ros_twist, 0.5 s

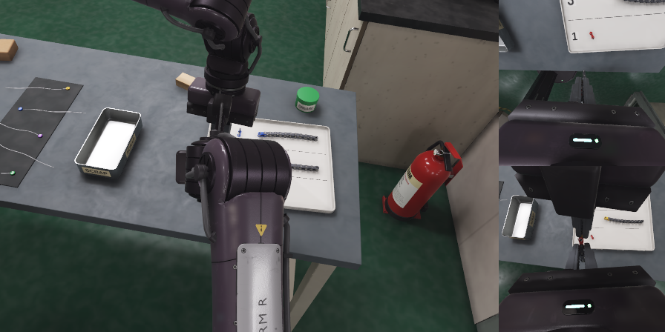R 514 152 169, 27 56 -79, 91 -42 0, 9. L 534 185 169, -16 -20 -97, 77 -64 0, 2. Camera 351 -202 688, 33 51 -80, 89 -45 8

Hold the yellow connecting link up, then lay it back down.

right_twist: {linear: {x: -0.002, y: 0.000, z: -0.007}, angular: {x: -0.04, y: 0.02, z: 0.00}}
right_gripper: {position: 0.000}
left_twist: {linear: {x: 0.000, y: -0.001, z: 0.000}, angular: {x: 0.00, y: 0.00, z: 0.00}}
left_gripper: {position: 0.000}
